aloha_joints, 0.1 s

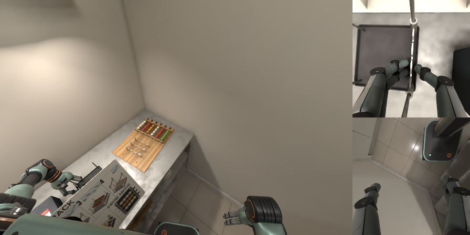R joints -34 6 136 -1 -104 -91, 224 -277 985, -3 -12 -99, -7 99 -12, 126, tips 0 -75 146, 12 74 147, -12 74 147. L joints 3 51 36 74 -80 -77, 261 617 882, -8 -36 -93, -89 44 -10, 12, tips 0 15 146, 12 -14 147, -12 -14 147. Torso joints 915. Base. Head 7 44. Camera 132 13 1680, 71 9 -70, 13 -99 0
[0.047, 0.892, 0.626, 1.288, -1.394, -1.351, 0.09, 0.000, 0.015, 0.146, 0.012, -0.014, 0.147, -0.012, -0.014, 0.147, -0.598, 0.111, 2.372, -0.025, -1.807, -1.580, 1.00, 0.000, -0.075, 0.146, 0.012, 0.074, 0.147, -0.012, 0.074, 0.147, 0.915, 0.000, 0.000, 0.000, 0.131, 0.772]

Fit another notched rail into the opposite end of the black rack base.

[0.042, 0.896, 0.631, 1.294, -1.396, -1.349, 0.11, 0.000, 0.016, 0.146, 0.012, -0.016, 0.147, -0.012, -0.016, 0.147, -0.598, 0.111, 2.372, -0.025, -1.807, -1.580, 1.00, 0.000, -0.075, 0.146, 0.012, 0.074, 0.147, -0.012, 0.074, 0.147, 0.915, 0.000, 0.000, 0.000, 0.131, 0.772]
